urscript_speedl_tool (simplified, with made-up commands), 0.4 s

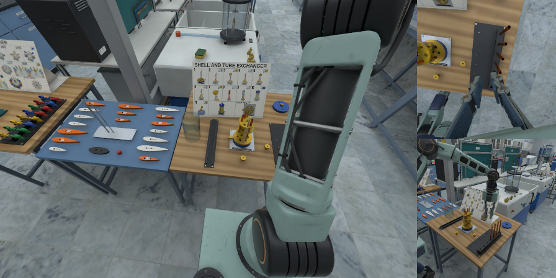R 413 457 459, 0 100 0, 96 0 28, 22. Base. Camera 704, 0 81 59, 100 0 0

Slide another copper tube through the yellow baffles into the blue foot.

speedl(in_tool([-0.034, 0.078, 0.043, 0.00, 0.00, -0.84]), a=5)
rq_move(215)
set_base([0.000, 0.000, 0.000])
